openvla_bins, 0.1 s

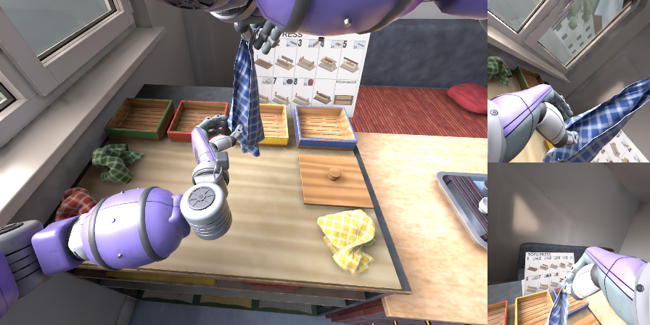R 17 -208 353, -3 16 99, 70 -70 13, 0, tips 15 42 124, 22 50 126, 4 47 125, -13 47 122. L -30 -85 480, 57 -53 63, 82 44 -36, 30, tips 15 -24 125, 20 -70 126, 4 -69 125, -13 -70 121. Base. Head 0 50. Camera 539, 0 -64 -77

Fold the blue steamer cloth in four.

128 128 128 128 128 128 1 128 128 128 128 128 128 128 128 128 128 128 128 128 128 129 128 128 128 81 128 128 128 128 128 128 128 128 128 128 128 128 128 128 128 128 128
